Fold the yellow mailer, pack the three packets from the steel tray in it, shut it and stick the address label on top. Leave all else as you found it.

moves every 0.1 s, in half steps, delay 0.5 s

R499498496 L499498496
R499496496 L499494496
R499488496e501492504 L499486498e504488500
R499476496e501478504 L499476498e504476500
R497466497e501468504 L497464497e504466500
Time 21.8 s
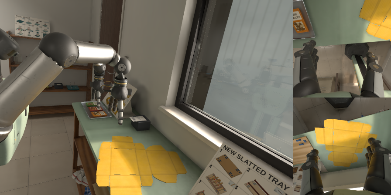C518 R478591450499600500466500594126t500425645i523574647m500574647r477574647e438517382 L434611536499600500534501406126t500576645i523426647m500426647r477426647e359527533

R497458497e500464506 L497456497e504460499
R499448498e495458509 L499448496e505456496
R499448498e495458509 L499448496e505454496
R499452496e498460507 L499452498e506456498
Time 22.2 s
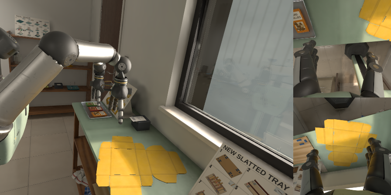C518 R478588450499600500466500594126t500425645i523574647m500574647r477574647e438514382 L434608536499600500534500406126t500576645i523426647m500426647r477426647e359525533

R499456496e501462504 L499456498e506458500
R499456496e501460504 L499456498e506458500
R497456497e500460504 L499456496e504458500
R497460497e501462504 L499458496e504460500
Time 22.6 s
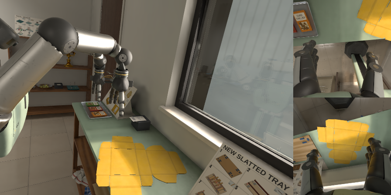C518 R478578450500600500466500594126t500425645i523574647m500574647r477574647e437505383 L434598536499600500534500406126t500576645i523426647m500426647r477426647e359515532

R499458496e502462506 L499456496e504460500
R499458496e502462506 L499456496e504460500
R499458496e501460504 L499458498e504460500
R499458496e500460504 L499456496e506458498
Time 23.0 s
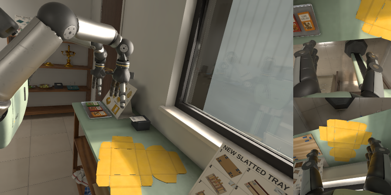C518 R478569450499600500466500594126t500425645i523574647m500574647r477574647e437496383 L434588536499600500534501406126t500576645i523426647m500426647r477426647e359506532

R499456496e500460504 L499456496e506458498
R497458497e502462506 L497458497e504460500
R497458497e504462505 L497458497e504460500
R499458496e502462506 L499456498e506458500
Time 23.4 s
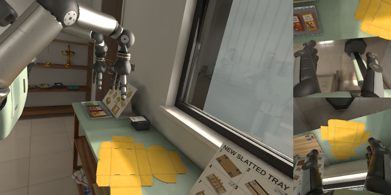C518 R478560450499600500466500594126t500425645i523574647m500574647r477574647e437487383 L434579536499600500534500406126t500576645i523426647m500426647r477426647e359497533

R499458496e501460504 L499458498e506458500
R499460496e503460503 L499460496e505460502
R499466496e507462502 L499466496e506462504
R499478496e507474502 L499476496e505474502
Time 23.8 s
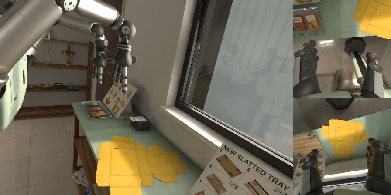C518 R477551450499600500466500594126t500425645i523574647m500574647r477574647e437478383 L434570536499600500534500406126t500576645i523426647m500426647r477426647e359488533

R499490496 L499488496
hold
hold
hold
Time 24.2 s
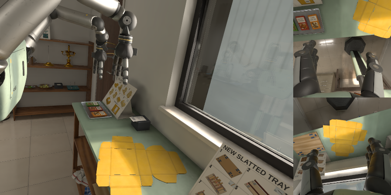C518 R477542450499600500466500594126t500425645i523574647m500574647r477574647e438469382 L434562536499600500534500406126t500576645i523426647m500426647r477426647e359479533

hold
B502500503
B508499516
R499498498 B517498534
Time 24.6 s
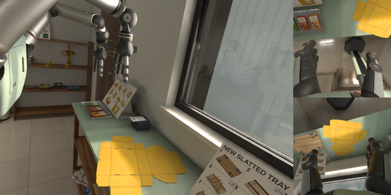C518 R478542450499600500466500594126t500425645i523574647m500574647r477574647e438467382 L434561536499600500534500406126t500576645i523426647m500426647r477426647e359478533

B525498547
L503502503 B527498550
B523498542
B514499525
hold
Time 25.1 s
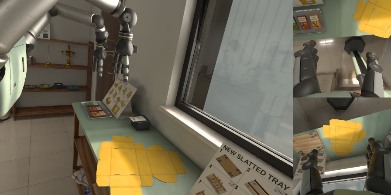C518 R478541454500600500463500593126t500425645i523574647m500574647r477574647e442467387 L431561538500600501537501407126t500576645i523426647m500426647r477426647e357478534

hold
hold
hold
hold
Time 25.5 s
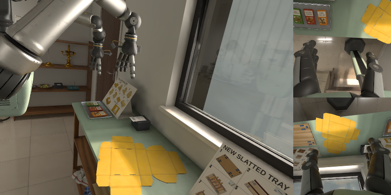C518 R482542475499600499451500587126t500425645i523574647m500574647r477574647e453467401 L425562552499600500549500413126t500576645i523426647m500426647r477426647e350478536

hold
hold
hold
hold
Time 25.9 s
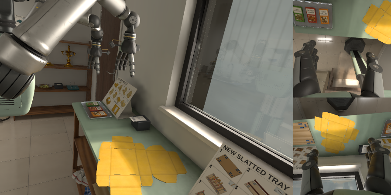C518 R480540473500600500451500587126t500425645i523574647m500574647r477574647e453467401 L422560550500600501550501413126t500576645i523426647m500426647r477426647e350478536

hold
hold
R502502499 L499500503500498500500
L494500507500494500500
